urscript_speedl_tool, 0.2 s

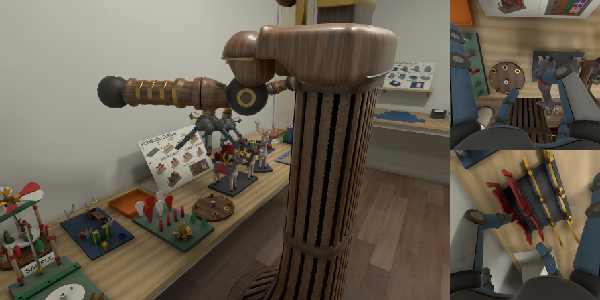R -15 595 1713, -11 99 7, -21 5 -98, 86, tips 0 -53 179, 146 0 157, 0 52 179, -146 0 157. L -90 461 1221, -6 100 8, -15 -8 99, 49, tips 0 34 179, 143 0 160, 0 -34 179, -146 0 157. Base. Camera 711, -1 35 93, 100 2 0

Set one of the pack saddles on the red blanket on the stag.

speedl(in_tool([-0.001, 0.001, 0.000, 0.00, 0.00, 0.00]), a=5) # right
rq_move(142) # right
set_thumb([0.000, 0.000, 0.000]) # right
set_index([0.000, 0.000, 0.000]) # right
set_middle([0.000, 0.000, 0.000]) # right
set_ring([0.000, 0.000, 0.000]) # right
speedl(in_tool([0.216, -0.090, 0.005, 0.03, 0.00, -0.92]), a=5) # left
rq_move(204) # left
set_thumb([0.000, -0.016, -0.009]) # left
set_index([-0.004, 0.000, 0.006]) # left
set_middle([0.000, 0.020, -0.008]) # left
set_ring([0.008, 0.000, 0.005]) # left
set_base([0.000, 0.000, 0.00])
